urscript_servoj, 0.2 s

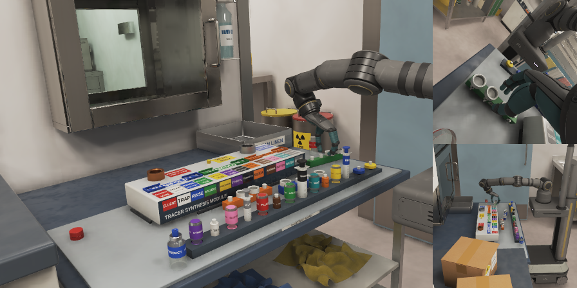R joints 161 -77 119 50 50 113 162, 499 -45 828, 0 0 -100, -99 14 0, 32, tips 13 17 105, 20 62 105, 5 62 105. Torso joints 500. Base. Camera -174 867 1145, 77 -58 -25, -61 -79 -7
servoj([2.8170, -1.3423, 2.0742, 0.8669, 0.8712, 1.9729, 2.8323])
rq_move(153)
set_thumb([0.013, 0.017, 0.105])
set_index([0.020, 0.062, 0.105])
set_middle([0.005, 0.062, 0.105])
set_torso([0.500])
set_base([0.000, 0.000, 0.0000])

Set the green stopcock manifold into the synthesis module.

servoj([2.8239, -1.3751, 2.0841, 0.8588, 0.8875, 1.9464, 2.8366])
rq_move(165)
set_thumb([0.013, 0.020, 0.105])
set_index([0.020, 0.060, 0.105])
set_middle([0.005, 0.059, 0.105])
